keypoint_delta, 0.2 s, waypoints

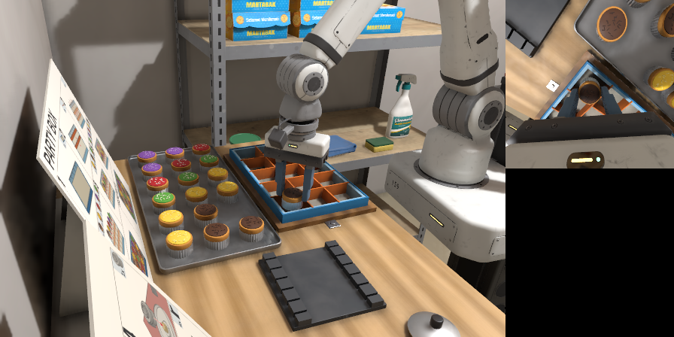R 89 418 708, 0 100 0, -92 0 40, 41. Base. Camera 1250, 1 46 89, 100 -2 0

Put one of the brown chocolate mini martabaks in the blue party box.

R499508500495500501503500497
